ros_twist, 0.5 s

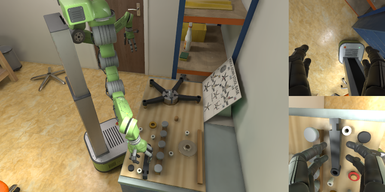R 38 -673 78, 16 -23 -96, -81 53 -26, 43, tips 18 -30 146, 18 30 147, -18 30 146, -18 -30 147. L 427 274 164, 0 0 -100, 0 -100 0, 126, tips 18 74 147, 18 -74 147, -18 -74 147, -18 74 147. Base. Camera -169 -1098 991, 33 64 -70, 88 -48 -2

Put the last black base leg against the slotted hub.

right_twist: {linear: {x: 0.008, y: -0.008, z: -0.033}, angular: {x: 0.01, y: -0.02, z: 0.00}}
right_gripper: {position: 0.043}
right_thumb: {thumb_x: 0.000, thumb_y: 0.000, thumb_z: 0.000}
right_index: {index_x: 0.000, index_y: 0.000, index_z: 0.000}
right_middle: {middle_x: 0.000, middle_y: 0.000, middle_z: 0.000}
right_ring: {ring_x: 0.000, ring_y: 0.000, ring_z: 0.000}
left_twist: {linear: {x: 0.000, y: 0.000, z: 0.000}, angular: {x: 0.00, y: 0.00, z: 0.00}}
left_gripper: {position: 0.126}
left_thumb: {thumb_x: 0.000, thumb_y: 0.000, thumb_z: 0.000}
left_index: {index_x: 0.000, index_y: 0.000, index_z: 0.000}
left_middle: {middle_x: 0.000, middle_y: 0.000, middle_z: 0.000}
left_ring: {ring_x: 0.000, ring_y: 0.000, ring_z: 0.000}
cmd_vel: {linear: {x: 0.000, y: 0.000}, angular: {z: 0.000}}
